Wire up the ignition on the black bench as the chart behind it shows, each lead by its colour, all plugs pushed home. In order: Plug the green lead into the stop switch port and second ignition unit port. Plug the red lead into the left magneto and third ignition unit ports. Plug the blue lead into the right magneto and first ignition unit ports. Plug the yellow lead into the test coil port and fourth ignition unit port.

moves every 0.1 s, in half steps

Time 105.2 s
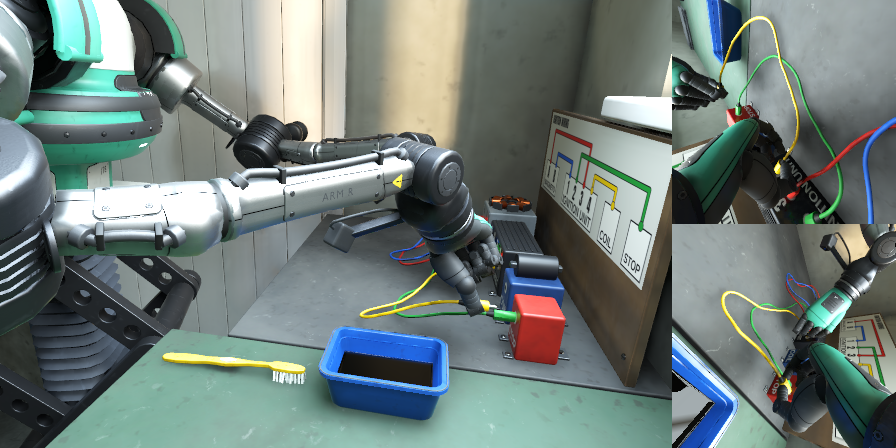C519 R543567366550585485517507598002t518534607i518558608m506545562r490544555l478542551e449521301 L557578414569571514520463591007t518468606i519438608m507456571r490460562l478460556e462535473

Lt499497500i499502500m500501505r500501505l501501503
Rt500509496i502492496 L501500498t500495500i500505500
L501502498
Lt500497500i500505500l500500501
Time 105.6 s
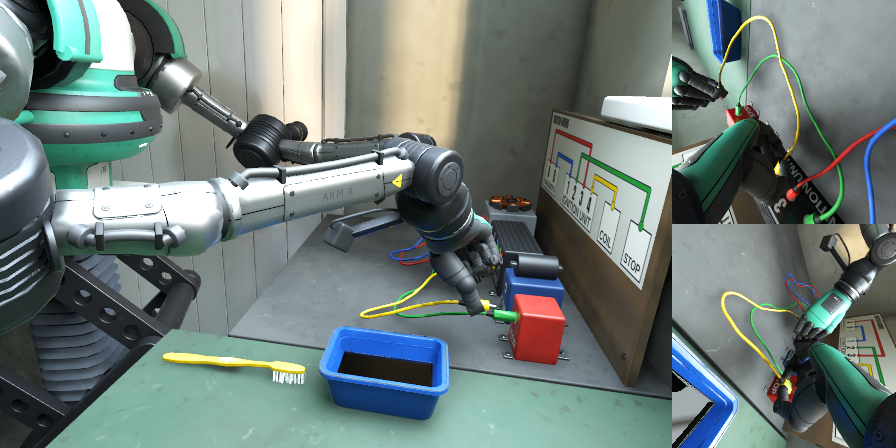C519 R543567366550585485517507598002t517534607i519558608m506545562r490544555l478542551e449521301 L557578414569571514520463591000t518464606i518442608m507457574r490460566l479461559e462535473

L498502499i501505500
Lt500499500i501505500
L500500500t500503500i501505500
Lt501496497i501505497m500500499r500500499
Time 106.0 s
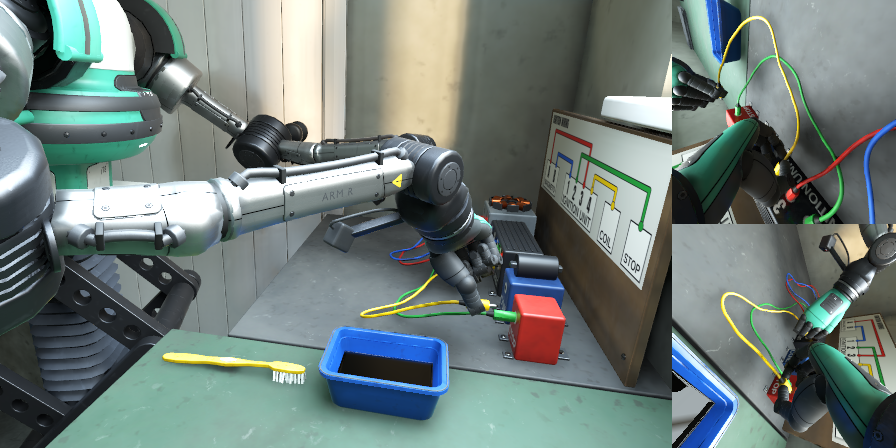C519 R543567366550585485517507598002t517535607i519557608m506545562r490544555l478542551e449521301 L557578414569571514520463591000t518465607i519447608m507457574r490460566l479461559e462535473

Lt501486492i502512492m500500497r500500497l500500498
Li502512492l501500497
Lt501486493i502511493m500500497r500500497
Lt501485492i502513492m500500497r500500497l501499497
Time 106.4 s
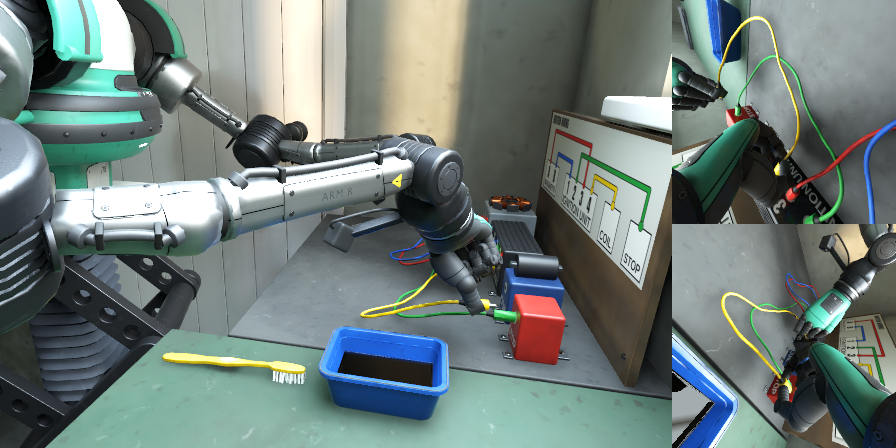C519 R542567366550585485517507598001t517535607i519557608m506545562r490544555l478542551e449521301 L557578414569571514520463591000t517464607i519447608m507457571r490460563l479461557e462535473

Li503513491m500500497r500500497
L503496499498500499500t502483490i503515489m500500497r500500497l500500498
L504494500t503480488i504517487m500500497r500500497l500500498
L509494499t503478486i504519485m500500497l500499498
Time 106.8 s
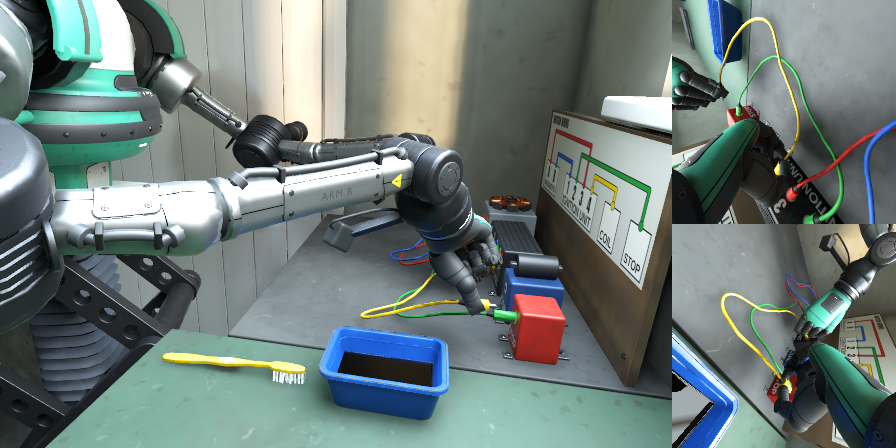C519 R542567366550585485517507598001t517535607i519557608m506545562r490544555l478542551e449521301 L557578414569571513520464591000t518464607i519447608m507456567r490460560l479460554e462536473

L514494497t503477484i504521483m500500497r500499497l500499498
L519494495m500500497l500499498
L523496497i504521484
R503502499502500501500 L525496497m500499498r500499499l500499499
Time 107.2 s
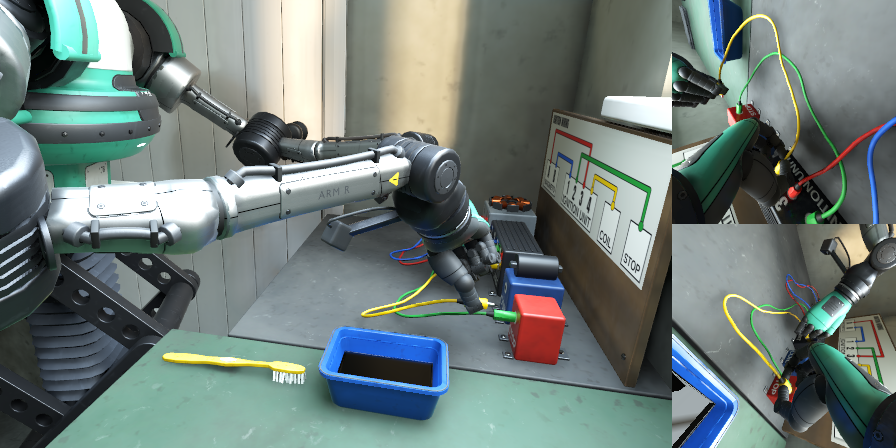C519 R542566366551585485517507598002t517535607i519557608m506545562r490544555l478542551e449521301 L558578414569571513520464591000t518464607i520447608m507456564r490460557l478459552e463534471

L523498497
hold
L520498498r500498499
hold
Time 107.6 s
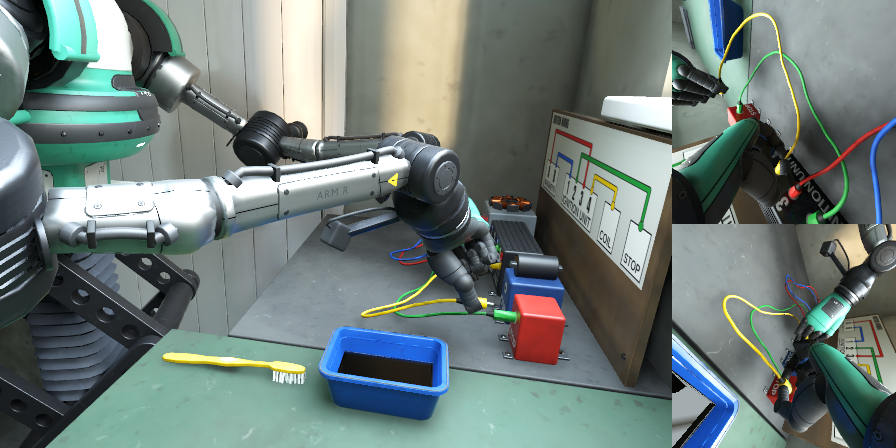C519 R542566366550585486517506598001t517535607i519557608m506545562r490544555l478542551e449521301 L558577413569571513520464591000t519464607i520447608m507455563r490458557l478458551e463534471

hold
L518498499t501479487i503518486m500500501
L513498499t500491494i501506494m500501505r500502503l501501503
L509500499t499504500i499491499m499499507r500502507l501502507
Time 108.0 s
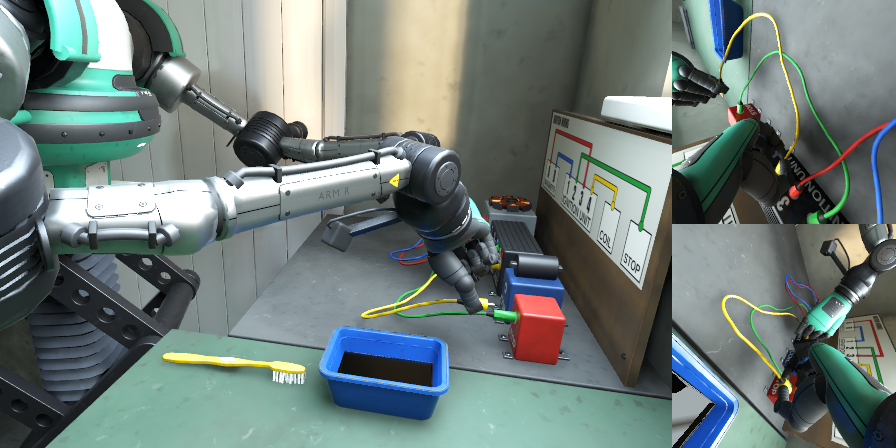C519 R542566366550585486517506598001t517535607i519557608m506545562r490544555l478542551e449521301 L559577413569571513520464591000t519463606i520447608m507456564r490458557l478459552e463534471

Rt503508496 L504500500t498510500i498486500m499501510r500502505l500502505
L500500500499500502500i498485501r500501503
Lt498511502i498492501m500501504r500500502l500500502
L496492498t499505501i499498500
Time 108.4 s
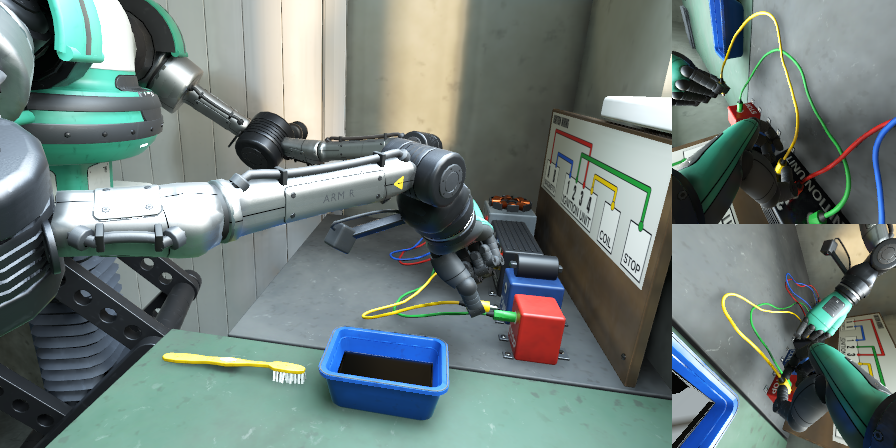C519 R543567366550585486517506598002t518535607i519557608m506545562r490544555l478542551e449521301 L559577413569571513520464591014t517473606i517432608m506457574r490460562l478461557e463534471

L493486497t500501500r500500502
L486476496500498500500r500500502l500500501
R501500503 L481468499499496502500r500500502
R505500513 L473464513497490507500
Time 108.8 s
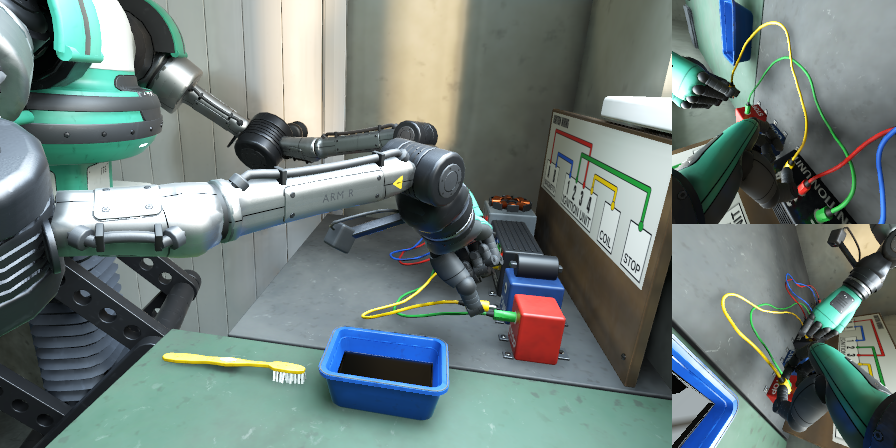C519 R543567366550585486517506598002t518535607i519557608m506545562r490544555l478542551e449521301 L557573413568572514519464592015t517474606i517432608m506457574r490460565l478460559e463534473

R510500528 L466464529495482511500l501500501
R520500552 L457468545496476516500
R528502568 L453470554495472517500
R534504579t501509495i501491494 L454472559494468519500e485506550
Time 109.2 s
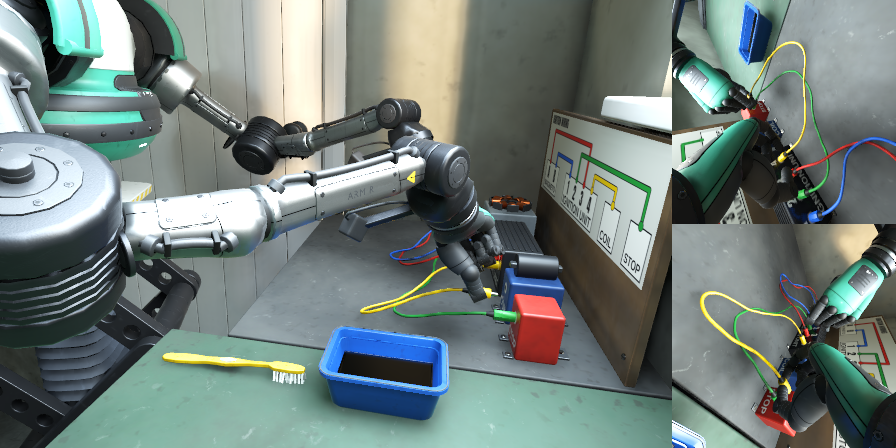C519 R547568377550586486517506598002t518534607i519557608m506545562r490544555l478542551e455525307 L547566422557579522506470595015t517474606i517432608m506457574r490460566l479460560e459537480

R534508579t501511494i501490493 L454474559494468519500
R529516571t502513493i502488492e539516556 L455474555494470519500
R523520558t502515492i502487492e530512547 L460476548495474517500
R514522539t502517491i503486491e518510534 L470482535496480514500
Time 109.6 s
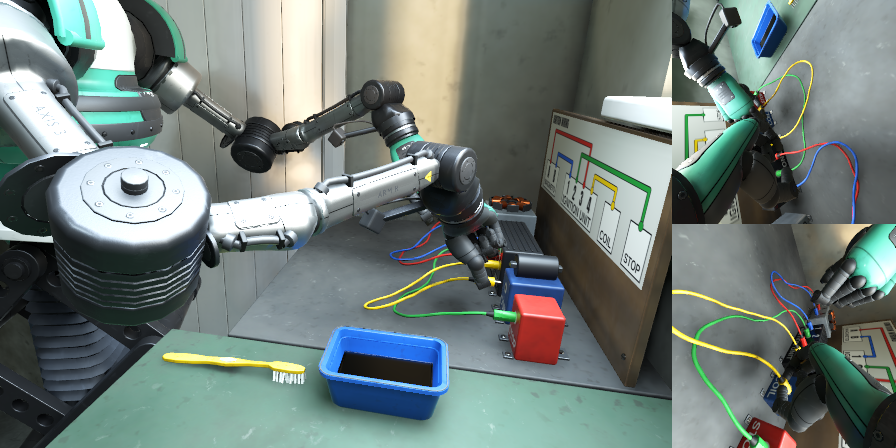C519 R553570390550586486517506598002t518534607i519557608m506545562r490544555l478542551e464529319 L539561432544585528491473596015t517474606i517432608m506457574r490460566l479460560e456538489

R508520523t502518489i503484489 L481490525498488510500
Rt502516490i502485490 L492494510
Rt502512494i501489494 L497498503
Rt501508496i501492496 L498500499500498500500
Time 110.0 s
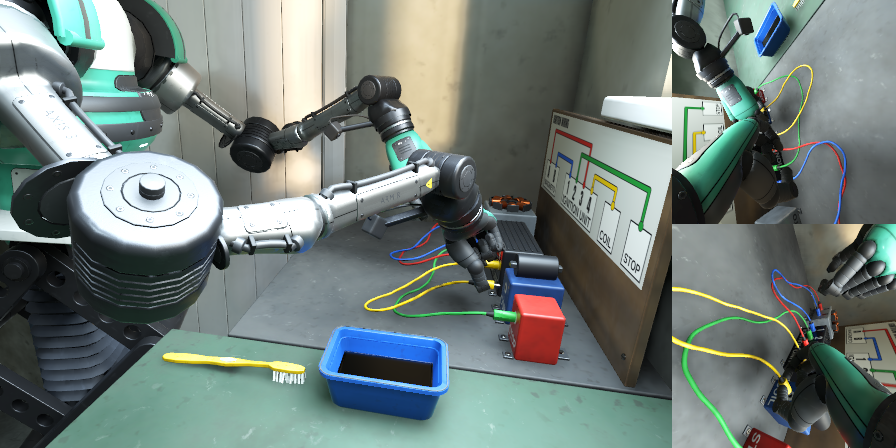C519 R554573392550586486517506598002t518534607i518557608m506545562r490544555l478542551e465530322 L536560435539588529487474596015t517474606i517432608m506457574r490460566l479460560e455538491

hold
hold
hold
R502502501499500497500
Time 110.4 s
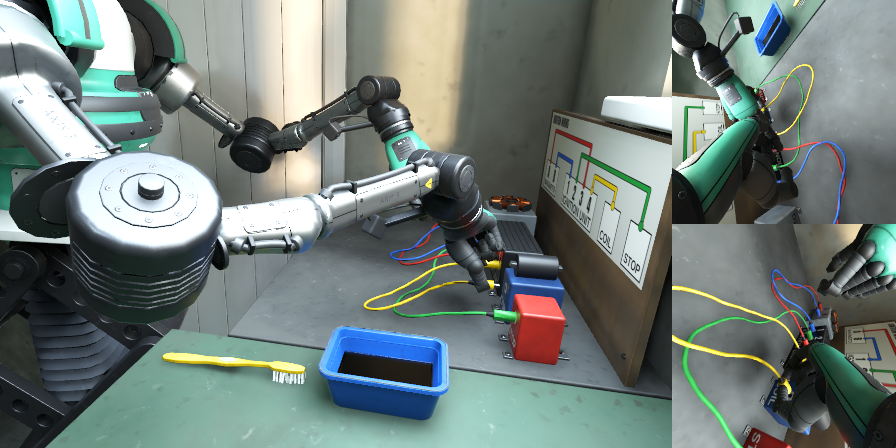C519 R554573392550585486517506598002t518534607i519557608m506545562r490544555l478542551e465530322 L536560435539588529487474596015t517474606i517432608m506457574r490460566l479460560e455538491

R506506500498500495500
R511506500498500495500
R514502497498500495500
R515500495
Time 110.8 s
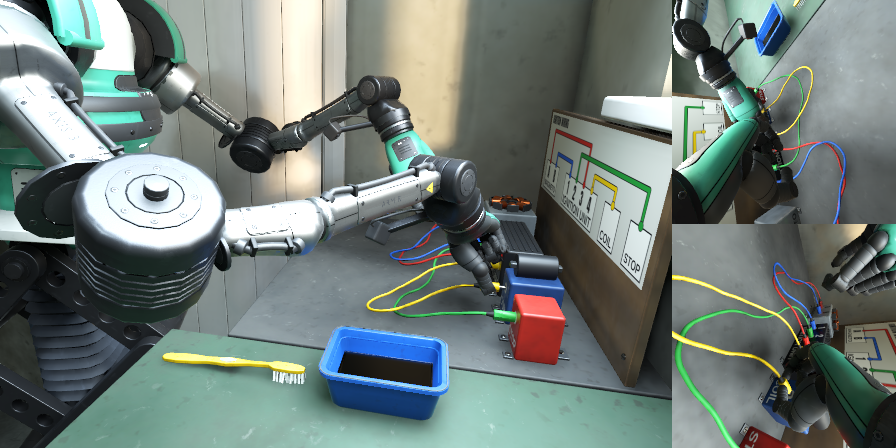C519 R556574392553583485517507598002t518534607i519557608m506545562r490544555l478542551e465530323 L536560435539587529487474596015t517474606i517432608m506457574r490460566l479460560e455538491

R514500493
R514498493t501510495i501491495
R513498495t501512494i502489493 L502500501
R510500496t500514493i502487492
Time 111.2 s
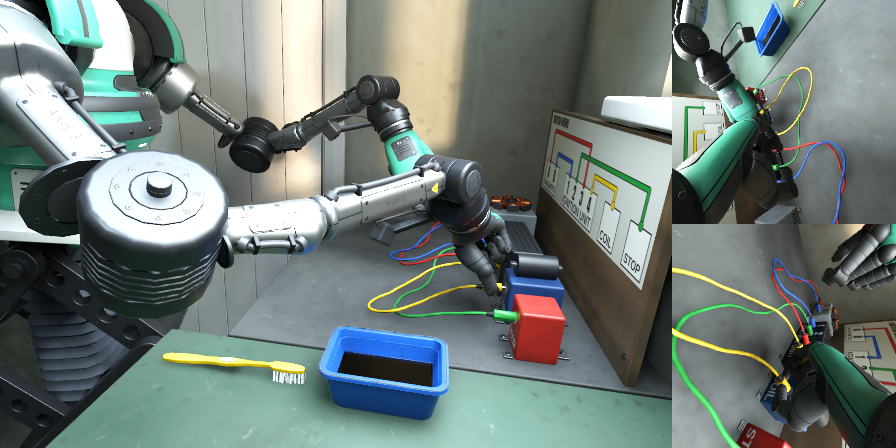C519 R558574392553583485517507598002t520534606i520557608m506545562r490544555l478542551e466530323 L536560435539587529487474596015t517474606i517432608m506457574r490460566l479460560e455538491

Rt500515492i502486491
Rt500517491i500485490
Rt501518490i502484489
hold
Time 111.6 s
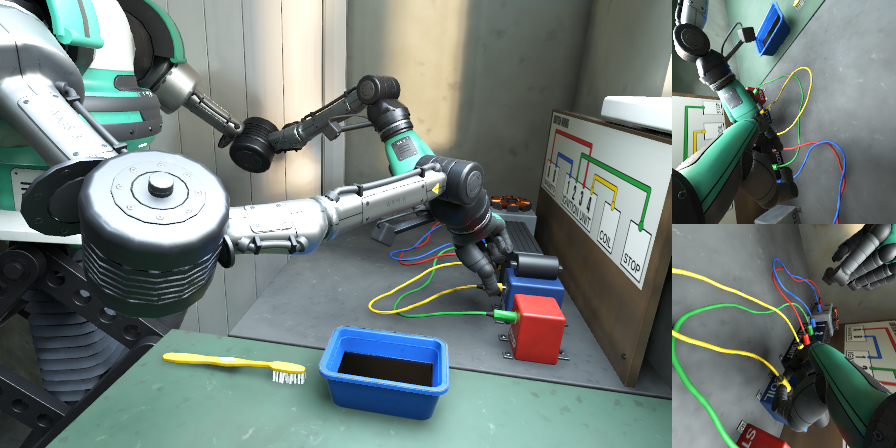C519 R558574392553583485517507598002t520535607i519558608m506545562r490544555l478542551e466530323 L536560435539587529487474596015t517474606i517432608m506457574r490460566l479460560e455538491

Rt500514493i502487493
Rt499505498i500495498
R502502501t499499500i497500500
R498502504t499498500i495502500
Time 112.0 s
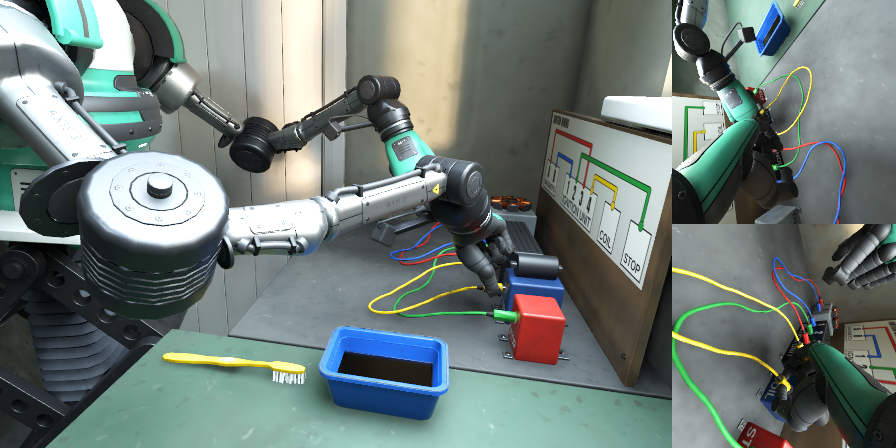C519 R558574391553583485517507598003t520534607i519558608m506545562r490544555l478542551e466530323 L536560435539587529487474596015t517474606i517432608m506457574r490460566l479460560e455538491

R498502506t500497500i498502499
R494502504t500498500i500503500
R490502504500502500500t500498500i500502500
R483502504501506498500
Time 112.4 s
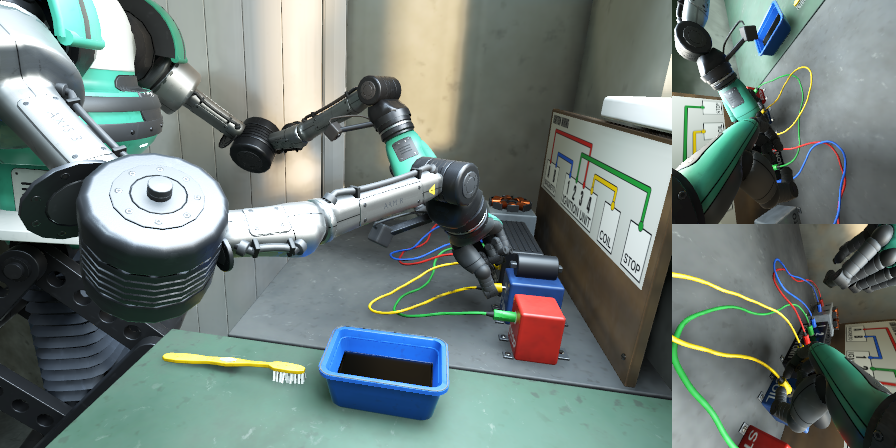C519 R557575392553583484518507598007t519531607i518561608m506545562r490544555l478542551e465530323 L536560435539587529487474596015t517474606i517432608m506457574r490460566l479460560e455538491

R478502506501508498500
R481502505501508498500t500501500i500501500m500499503r500499502l500499501
R486502503t499501500m500499505
R493500501m500498507r500498505l501498505
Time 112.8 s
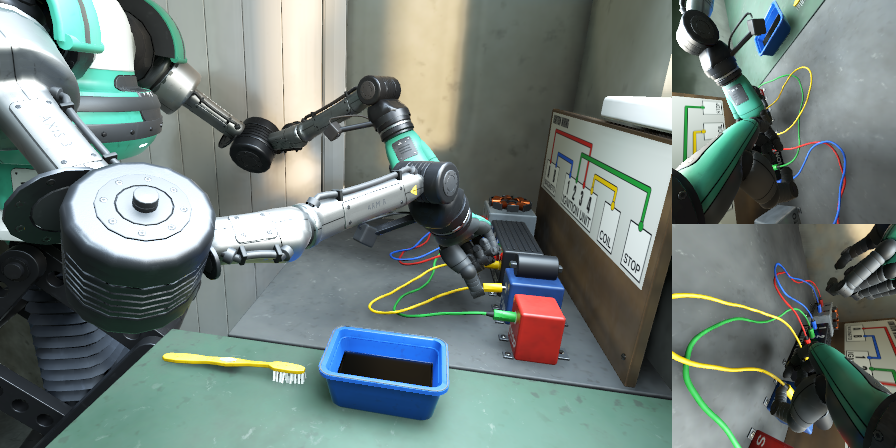C519 R553575393553583483522506597006t519531607i518562608m506544566r490542557l478541552e463532322 L536560435539587529487474596015t517474606i517432608m506457574r490460566l479460560e455538491

R497500501498502499500m500500506l501499503
Rt499500500m500500506r500498507l501498504
R499500502500500500500l501498503
Rr500499505
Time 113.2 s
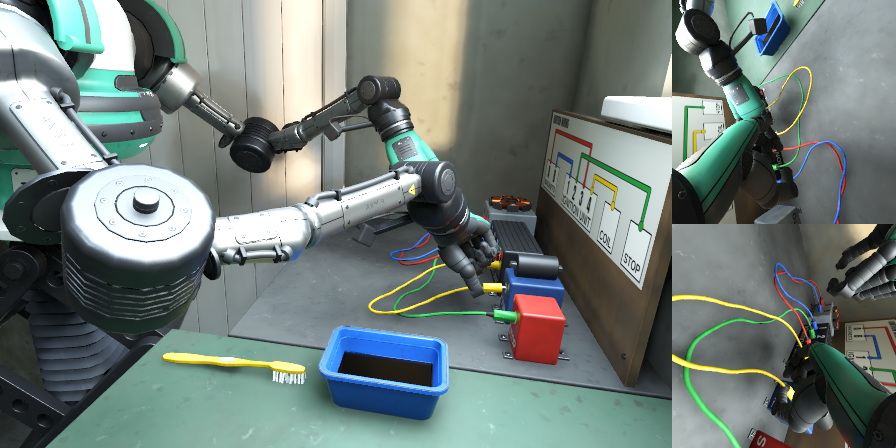C519 R553575393553583482523507597006t518532607i518562608m506543573r490540564l479538557e463532322 L536560435539587529487474596015t517474606i517432608m506457574r490460566l479460560e455538491

Rm500500502l500500502
R499498497t500503500i500497500l500501502
Rt499505500i500495500l500501502
Ri500495500
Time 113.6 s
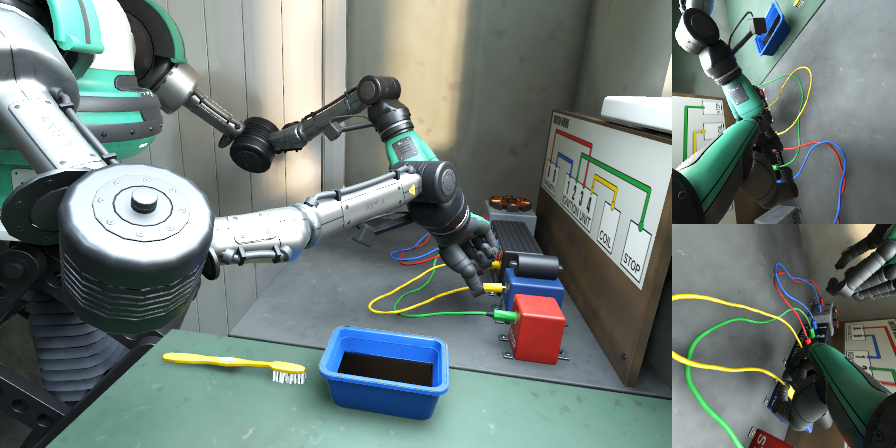C519 R553575393553583482523507597003t518534607i518560608m506543574r490540566l479539559e463532321 L536560435539587529487474596015t517474606i517432608m506457574r490460566l479460560e455538491

R498500499t500503500i501495500
R499500497i500495500
Rt500501500i500495500
Rt500502500i500495499
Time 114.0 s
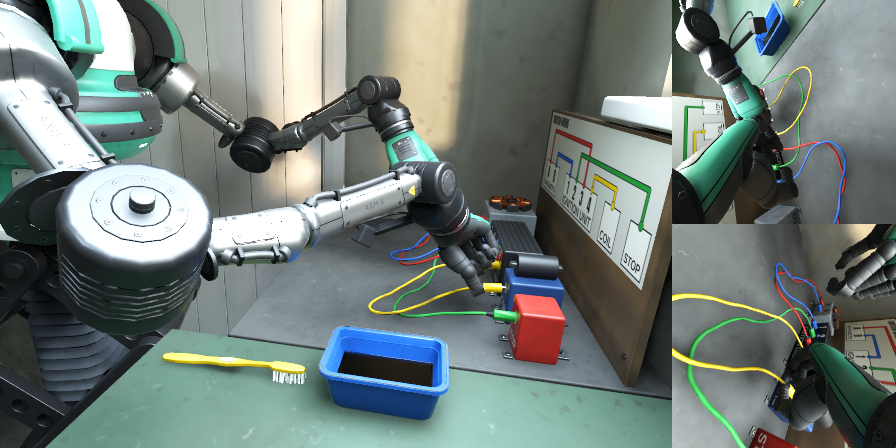C519 R553575393553583482523506597000t517537607i519554609m506543574r490540566l479539560e463532321 L536560435539587529487474596015t517474606i517432608m506457574r490460566l479460560e455538491

Rt500503500i500500499
Rt501507496i502492495m500500499r500500499l500500499
Rt502513492i503486491m500500497r500500497l500500497
Rt502515490i503483489l501500497
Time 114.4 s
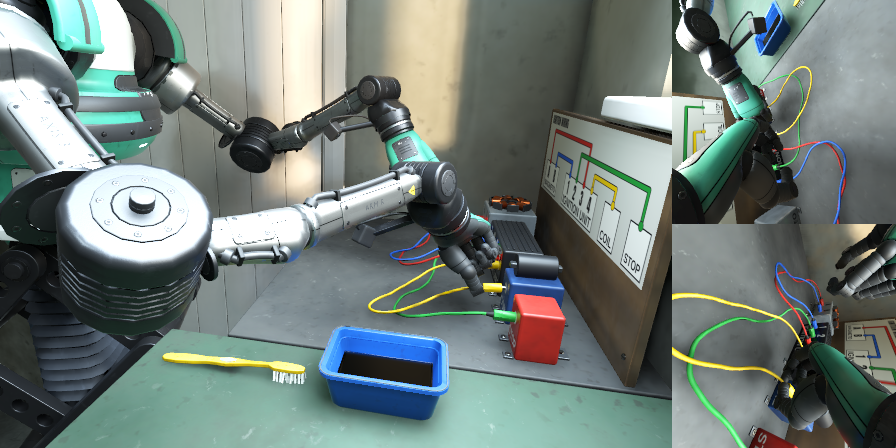C519 R553575392553583482523507597000t518539606i520552608m506543572r490540564l479539558e463532321 L536560435539587529487474596015t517474606i517432608m506457574r490460566l479460560e455538491

Rm500500497r500500497
R500498500t501511494i502488493m500500497r500500497l501501497
R502496501t500509495i501490494m500500497
R504496502i502490494m500500497r500500497
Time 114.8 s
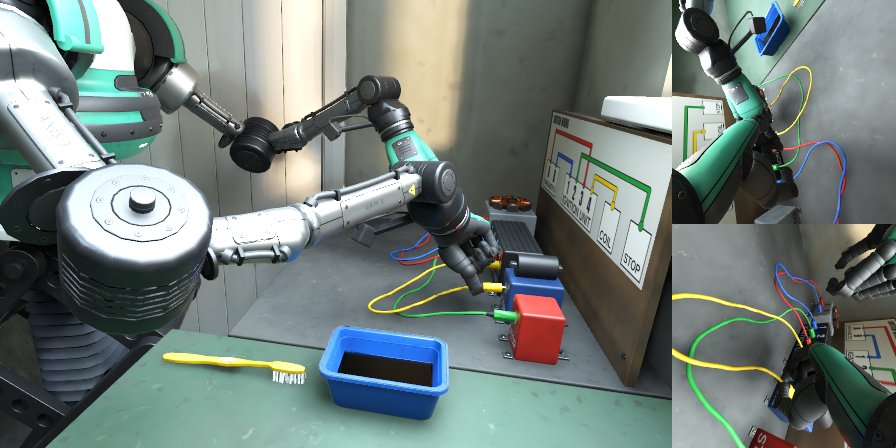C519 R553575393553583482523506597000t519539606i520552608m506543569r491540561l479540555e463532321 L536560435539587529487474596015t517474606i517432608m506457574r490460566l479460560e455538491

R509496499t501510494i502489493m500500497r500500497l500500498
R512498497t501513492i502487491m500500497l500500498
R518498493500500500500t501515491i503485490m500500497r499501497l500500498
R522498490t502517490i504483489l500501498
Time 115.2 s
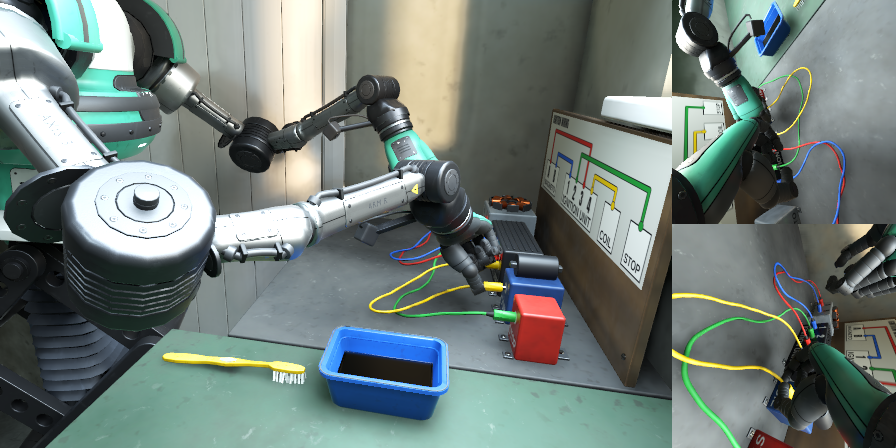C519 R554575393553583482522506597000t519539605i519552607m506543565r490540558l479540552e463532322 L536560435539587529487474596015t517474606i517432608m506457574r490460566l479460560e455538491

R523496488t502519488i504482487m500501498
R523496488t502521486i504480485r500501499
Rm500501499r500502499l500501499
R516498492t502520487m500501499
hold
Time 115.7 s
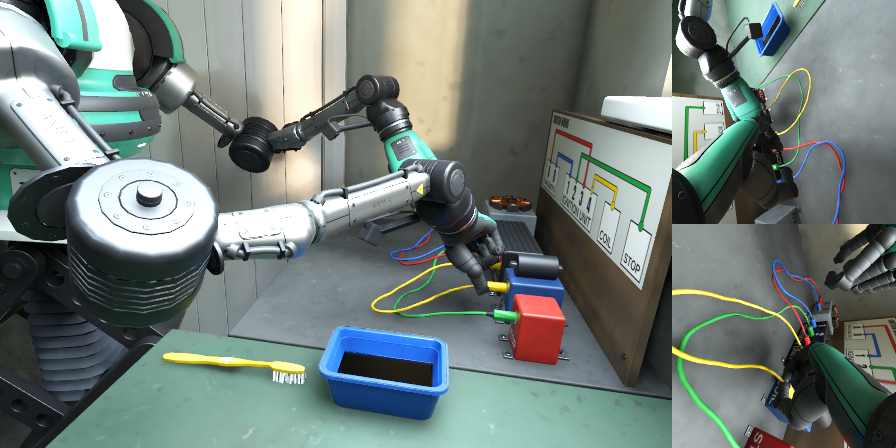C519 R555575392553583483522506597000t519539605i520552607m506545563r490542556l478542551e464531323 L536560435539587529487474596015t517474606i517432608m506457574r490460566l479460560e455538491

hold
R515498491t501517490i503484488m500500501l500500501 L502502501498498499500t499506500i499494500
R512498492500500500500t499504498i500499497m500499505r500498502 L500502506494494498500t498509501i499492500
R509500495t497487502i498518501m500499509r500499505l501498505 L498500514489488495500
R508500497t497480503i496524501m500500507r500498509l501497508 L493500521484482491500t500504500
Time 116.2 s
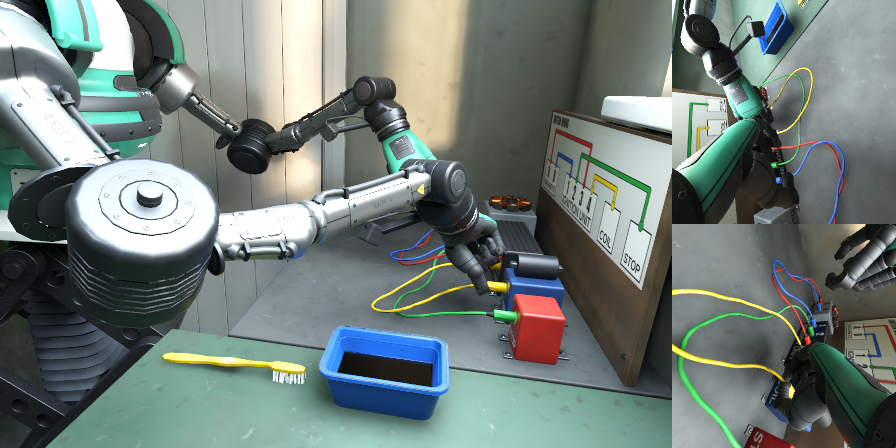C519 R555575392553583483522507597000t518537605i519556606m506544567r490541558l478541552e464531322 L535560437539588527482478596026t516482607i516425608m506457574r490460566l479460560e453540492

R503500499t496478502i497525501m500500506 L489500530483476489500
R497500501t498486502i498512500m500500504 L486502539481474488500
R495496502t500495499i500503500r500500502 L482500549482472486500
R495494502t501500499i500498500l500500501 L479502556484470487500
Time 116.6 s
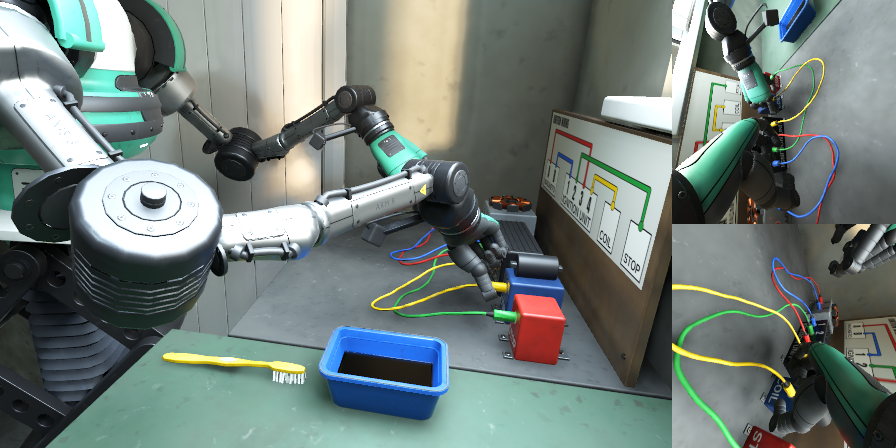C519 R556574392553583483522506597030t515516608i516578608m506544574r490540566l479539559e464531322 L533560444542588523464493593027t516483607i516424608m506457574r490460566l479460560e443545499

R495488502 L479502561484470487500
R495482502 L478504562485470485500
R487472499499504502500 L477504564488468486500
R477466497498506504500 L477506566491468490500
